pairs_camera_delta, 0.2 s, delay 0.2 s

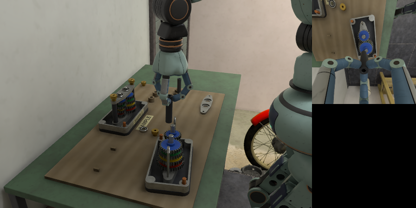R 38 -7 764, 0 89 46, 66 34 -66, 13, tips 0 -15 132, 12 7 132, -13 7 132. Base. Camera 1353, -1 -89 -45

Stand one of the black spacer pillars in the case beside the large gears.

position x=-6 y=+48 z=-51 rotation rx=-0.1 ry=-1.9 rz=-0.9 grip=-13 thumb thumb_x=+0 thumb_y=+5 thumb_z=-3 index index_x=-8 index_y=-4 index_z=-5 middle middle_x=+8 middle_y=-4 middle_z=-5 | base forward=+0 left=+0 turn_left=+0.0
